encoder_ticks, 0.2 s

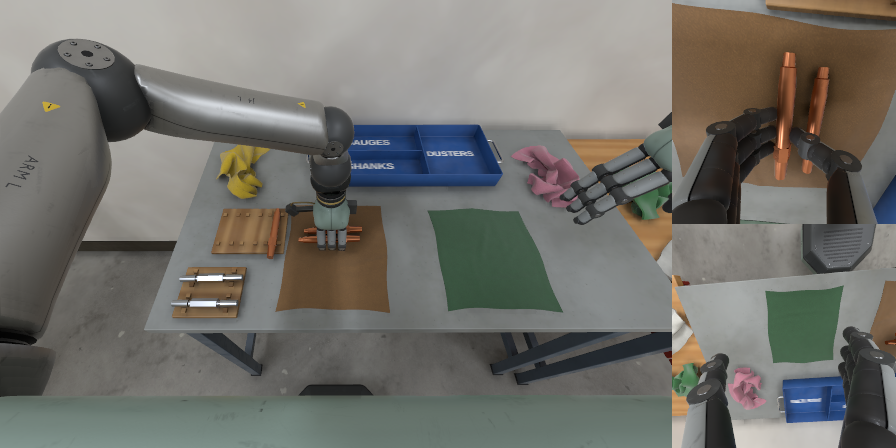R joints -5 126 9 117 -75 33 36, 405 -445 288, 0 0 -100, 0 100 0, 126, tips 0 -75 145, 23 74 147, 0 74 147, -23 74 147. L joints 98 8 -115 90 -66 8 -8, 507 8 37, -1 0 -100, 100 0 -1, 12, tips 0 14 143, 23 -15 146, 0 -15 146, -23 -17 146. Torso joints 770. Base. Head 0 54. Camera 128 -2 627, 58 0 -81, 0 -100 0
1996,3484,2154,3375,1197,2427,2455,126,0,-75,145,23,74,147,0,74,147,-23,74,147,3157,2140,740,3076,1298,2136,1960,12,0,14,143,23,-15,146,0,-15,146,-23,-17,146,770,0,0,2048,2048,2666

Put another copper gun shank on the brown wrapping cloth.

1999,3486,2155,3374,1194,2431,2453,126,0,-75,145,23,74,147,0,74,147,-23,74,147,3162,2125,721,3070,1319,2142,1969,0,0,-1,136,23,-7,143,0,-7,143,-23,-6,142,768,0,0,2048,2046,2666
